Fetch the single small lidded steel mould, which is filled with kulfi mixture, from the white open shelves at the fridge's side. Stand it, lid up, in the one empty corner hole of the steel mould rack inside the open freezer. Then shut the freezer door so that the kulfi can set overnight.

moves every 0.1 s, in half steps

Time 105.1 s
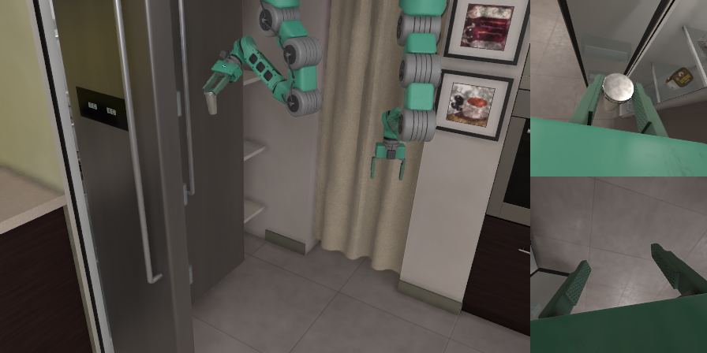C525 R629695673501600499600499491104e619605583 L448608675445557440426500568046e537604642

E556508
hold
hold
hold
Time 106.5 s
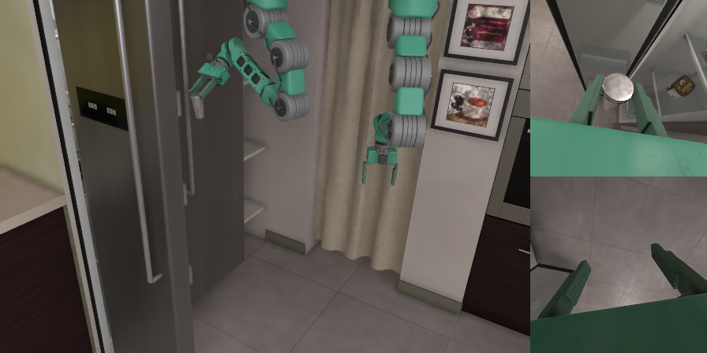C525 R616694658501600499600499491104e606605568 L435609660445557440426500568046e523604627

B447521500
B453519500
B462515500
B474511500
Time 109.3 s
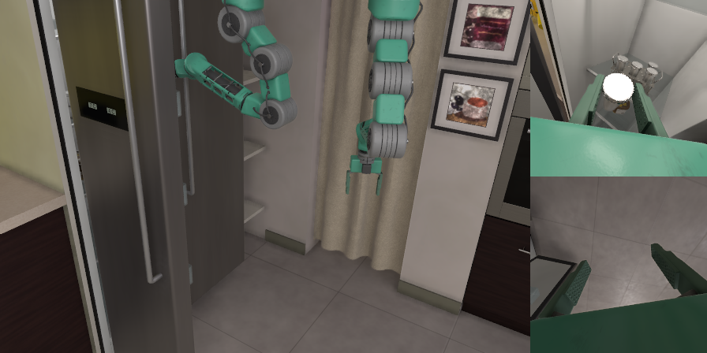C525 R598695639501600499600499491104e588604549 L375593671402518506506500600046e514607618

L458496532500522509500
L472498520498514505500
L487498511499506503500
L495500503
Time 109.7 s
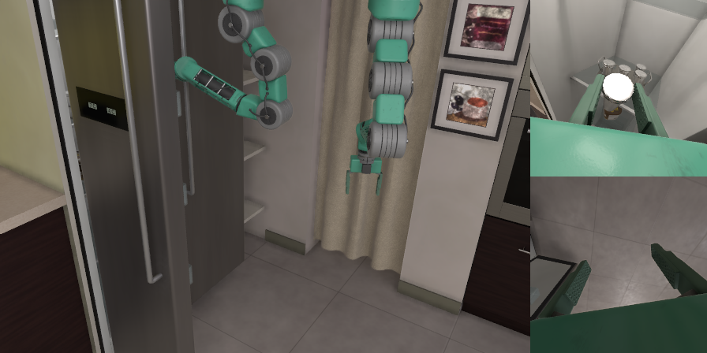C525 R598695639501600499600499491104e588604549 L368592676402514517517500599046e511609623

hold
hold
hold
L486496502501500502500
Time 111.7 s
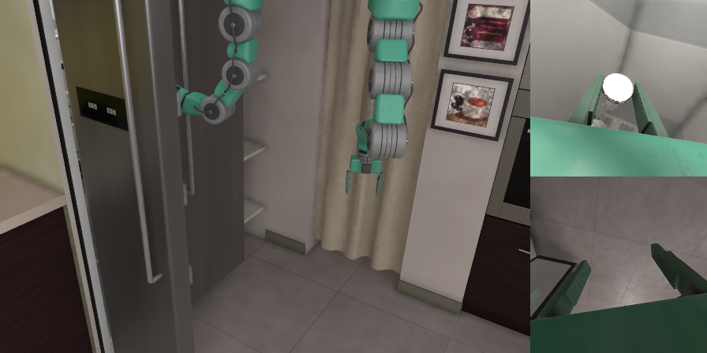C525 R598695639501600499600499491104e588604549 L311585684400493507507499600046e460613647

L468528502499500485500
L470532503499500480500
L472534502498500479500
L473532500499500474500
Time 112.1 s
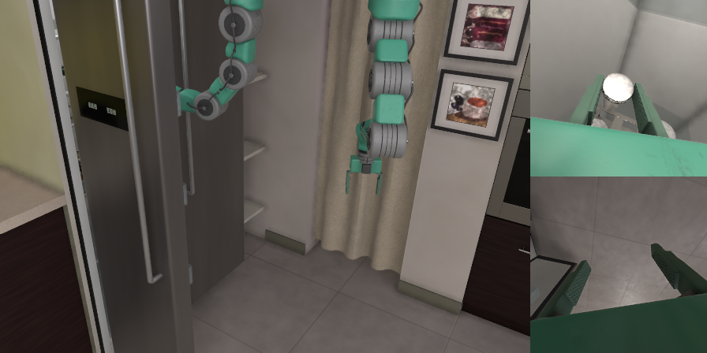C525 R598695639501600499600499491104e588604549 L304591684400506507507499600046e454610649

L476530501499500470500
L480522501499500470500
L487518502497500470500
L492512502498502477500
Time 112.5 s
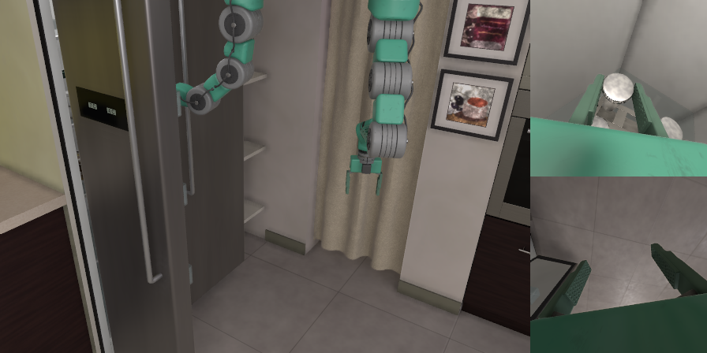C525 R598695639501600499600499491104e588604549 L300597684404527506506499600046e447605651

L495506503499502485500
L498502501500500491500
hold
L500500500
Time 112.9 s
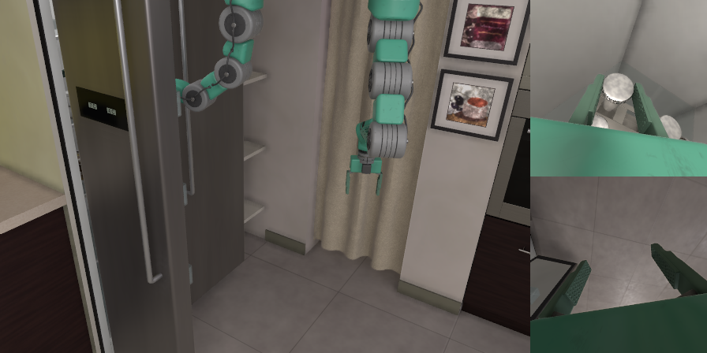C525 R598695639501600499600499491104e588604549 L299597684407535507507499600046e444603651

hold
L499502498
L497510499500500496500
L495522498500500491500
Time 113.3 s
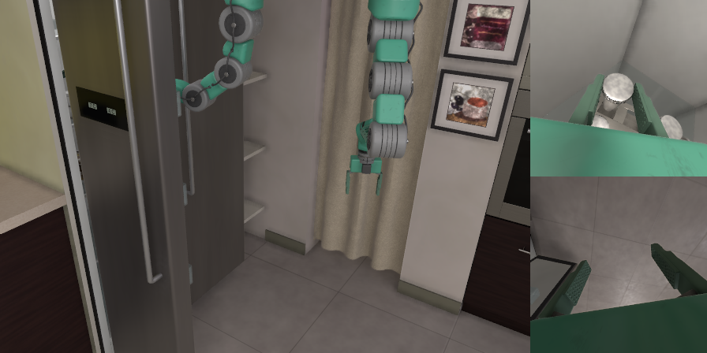C525 R598695639501600499600499491104e588604549 L299599684407536507507499600046e444603651

L492528497499500489500
L492532497498500487500
L495528498500500491500
L496524500499498494500
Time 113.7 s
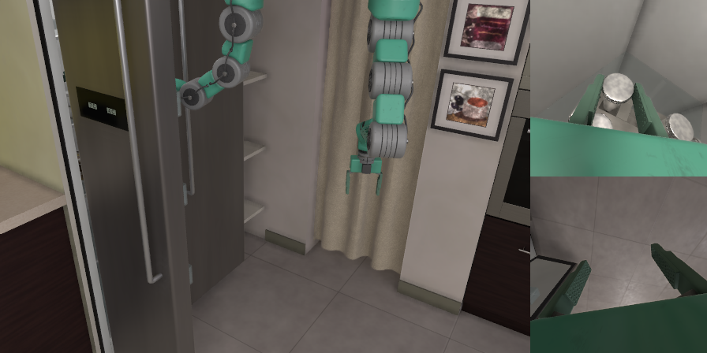C525 R598695639501600499600499491104e588604549 L298605684410543507507499600046e442602652

L497520499
L498518501499500498500
L498520501501500497500
L498522501501500497500
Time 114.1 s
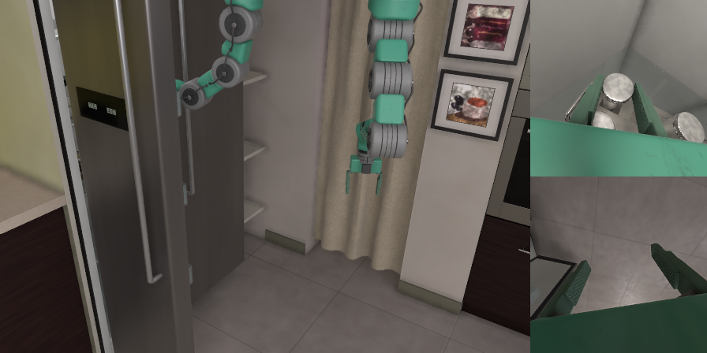C525 R598695639501600499600499491104e588604549 L297609684411545506506499600046e441602652

L498520501
L499518498499500498500
L499510498
L500506500
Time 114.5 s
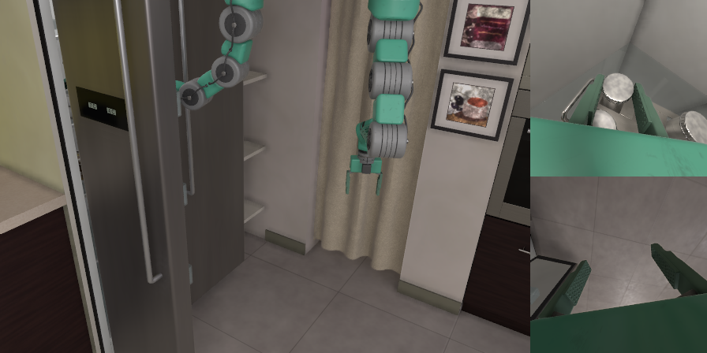C525 R598695639501600499600499491104e588604549 L297612684412546506506499600046e441602652

hold
hold
L500506500499500498510
hold
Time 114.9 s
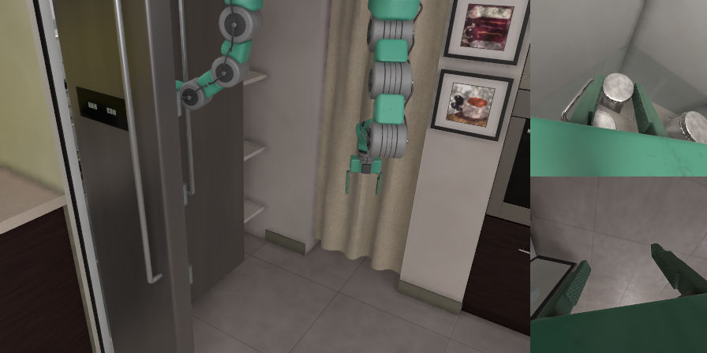C525 R598695639501600499600499491104e588604549 L297612684412546506506499600046e441602652

hold
hold
hold
hold
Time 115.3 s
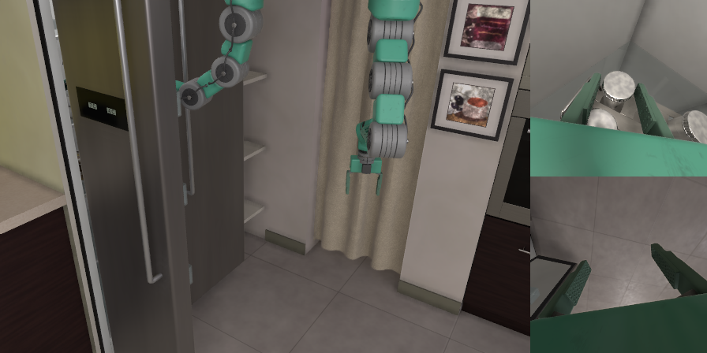C525 R598695639501600499600499491104e588604549 L297613684412547505506499600056e441602652

L506492499
L517486498501500502500
L526482499499502503500
L533480500499502503500
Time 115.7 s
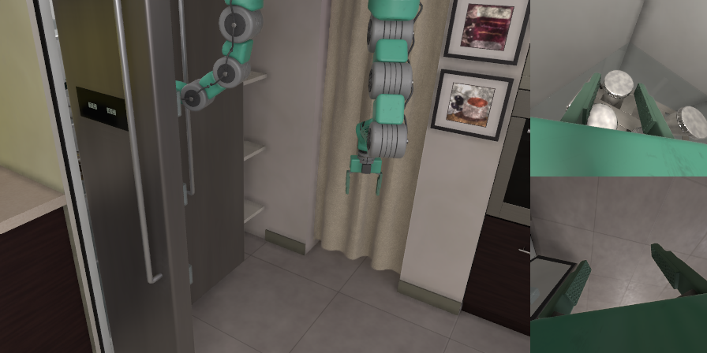C525 R598695639501600499600499491104e588604549 L300611684411546506506500600056e443603651

L537476498500500504500
L543476497499500507500
L555478498501500511500
L572474496501500515500
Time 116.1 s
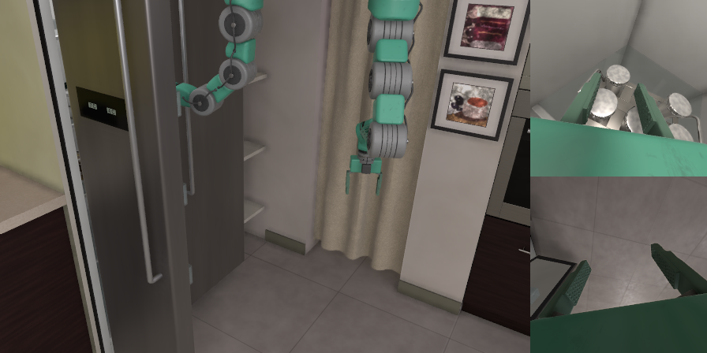C525 R598695639501600499600499491104e588604549 L309605683409541506507500600056e452607649

L588472493501502515500
L598472492500506513500
L602476495501514511500
L603484497502522504500
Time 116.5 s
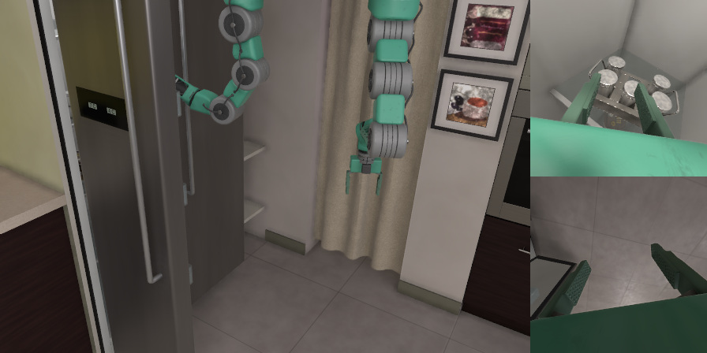C525 R598695639501600499600499491104e588604549 L330600682406532511512500599056e472613643

L604492494501524497500
L602500495497522495500
L599512494496518487497
L598526492493514477500
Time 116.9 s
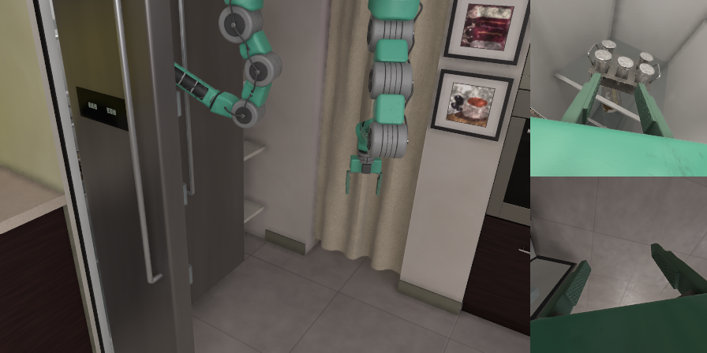C525 R598695639501600499600499491104e588604549 L351600681410537525527500596056e491612636

L599538488490512469496
L601544489489510468500
L605546487488508466497
L605548487488508466500
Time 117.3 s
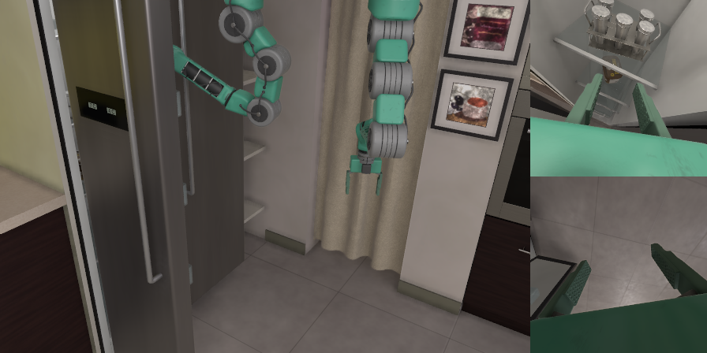C525 R598695639501600499600499491104e588604549 L373608678423557527534501594050e504609631

L603544488489510468500
L595540490488508470500e540490481
L576534492490506476500e526498485
L553524494494504483500e517496489
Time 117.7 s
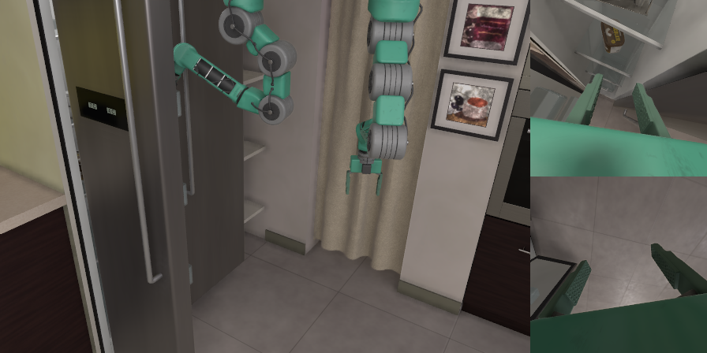C525 R598695639501600499600499491104e588605549 L393616676437573526539501592050e513606626

L531514496497504488497e511492495
L514508498499502494497e504496498
Le500500500
L500502500500500500497
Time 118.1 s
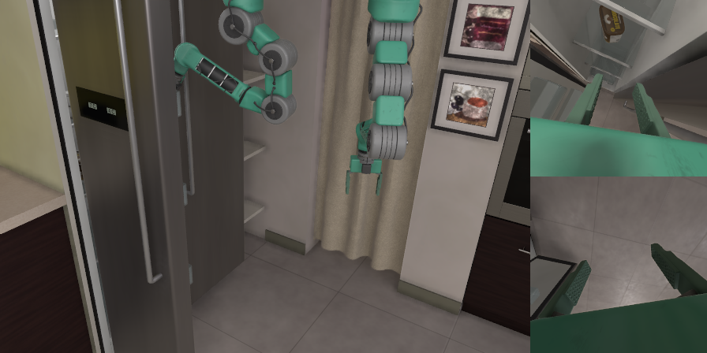C525 R598695639501600499600499491104e588605549 L397618675442577526541500591050e515605625

hold
hold
hold
B500498500
B499492500
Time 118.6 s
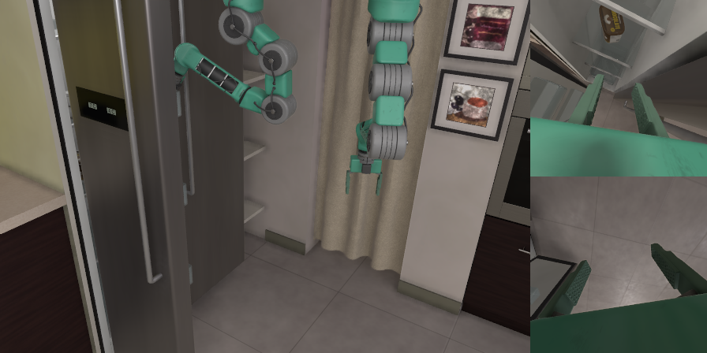C525 R598695639501600499600499491104e588605549 L397618675442577526541500591047e515605625

B496483500
B494474500
B492465500
B490458500
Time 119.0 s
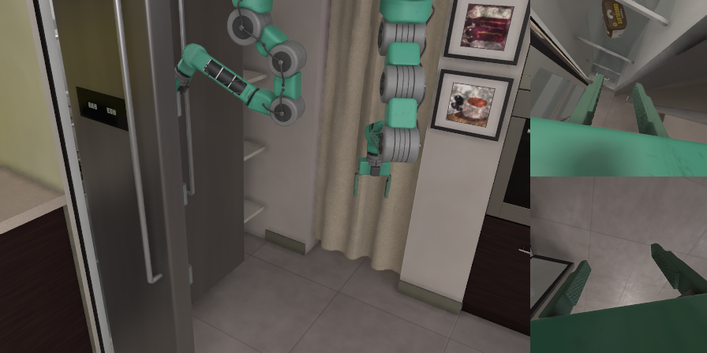C525 R607695633501600499600499491104e598605543 L406618669442577526541500591047e524605619

B488452501
B487446501
B486441500
B485436500
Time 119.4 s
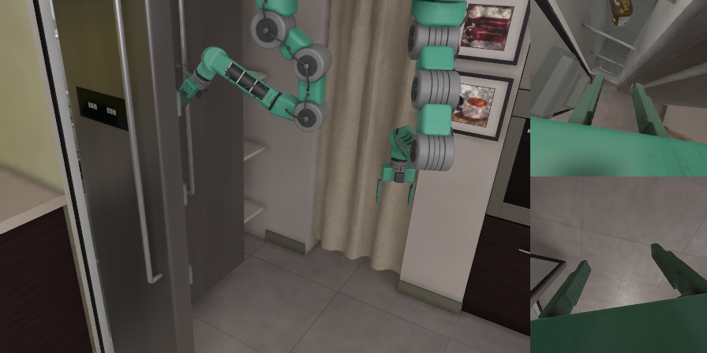C525 R627695619501600499600499491104e618605529 L426618655442577526541500591047e544605605

B485435500
B484433501
B484433501
B485434500
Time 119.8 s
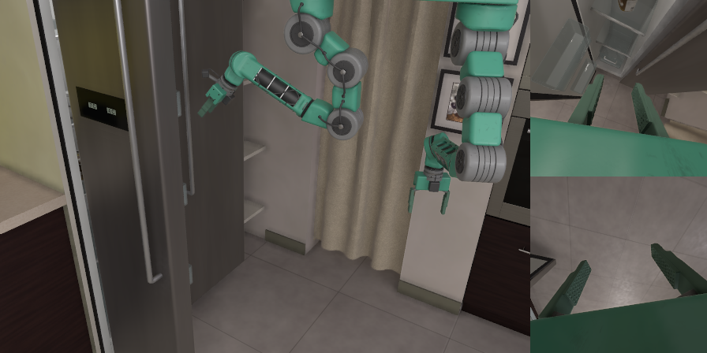C525 R652695602501600499600499491104e643605513 L451618638441577526540500591047e569605588

B486438500
B486441501
B487446501
B488451500
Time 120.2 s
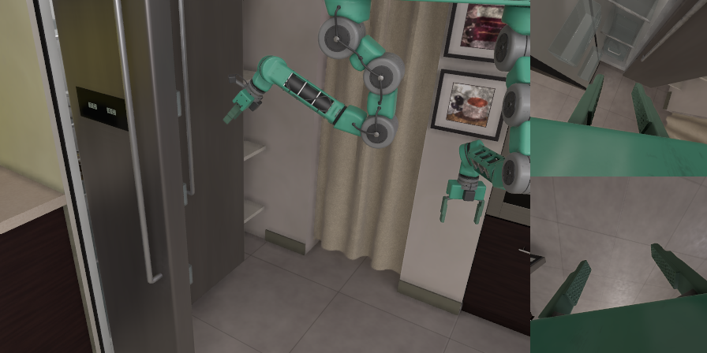C525 R675695587501600499600499491104e665605498 L473618623441577526540500592047e592605573

B490458500
B492465500
B494473500
B495481500
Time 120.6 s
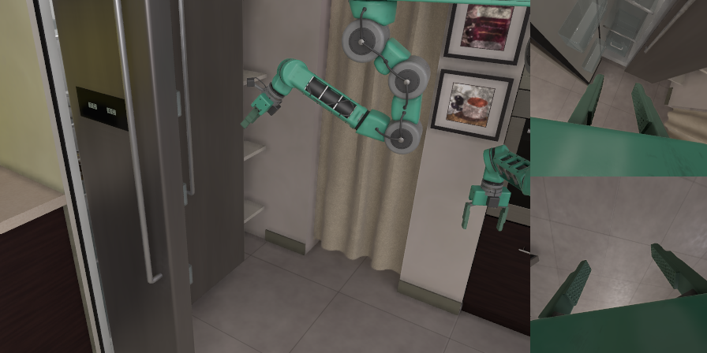C525 R689695578501600499600499491104e679605488 L487618613441577526540500592047e605605564

B497490500
hold
hold
hold
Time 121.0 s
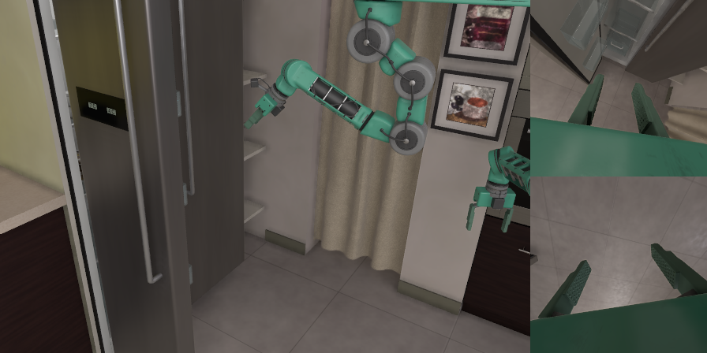C525 R690695577501600499600499491104e681605487 L489618612441577526540500592047e607605562

hold
hold
hold
hold
B495501500
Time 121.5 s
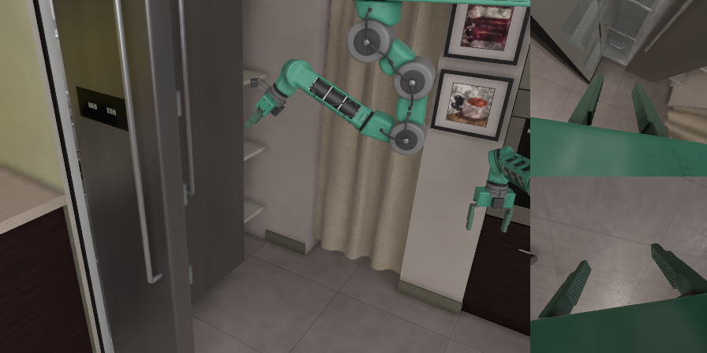C525 R690695577501600499600499491104e681605487 L489618612441577526540500592047e607605563

B487503500
B477506500
B468508500
B460510500
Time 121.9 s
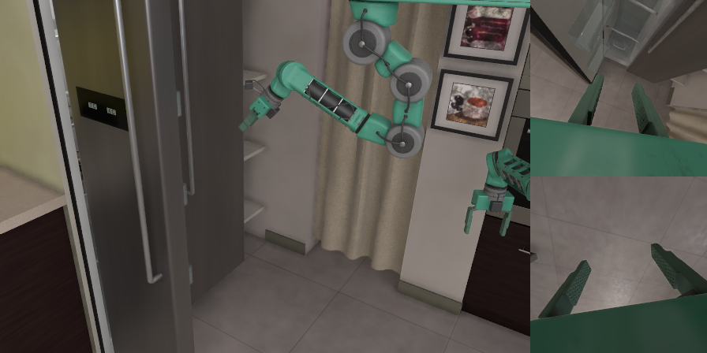C525 R685694569501600499600499491104e676605479 L484618605441577526540500592047e602605555

B453511499
B446513499
B441514500
B438515500
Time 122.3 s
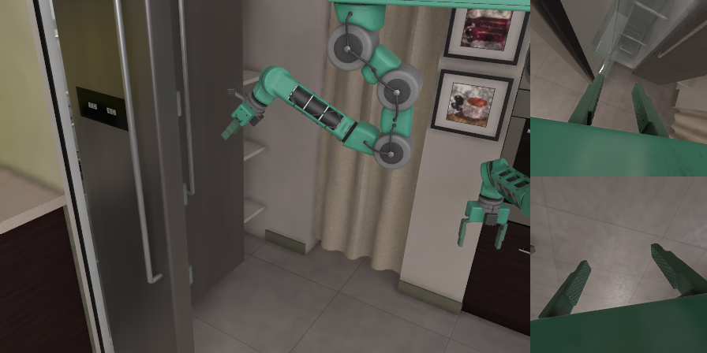C525 R672695549501600499600499491104e662605460 L470618585441577526540500591047e589605535

B435515499
B434516499
B434516500
B437515500
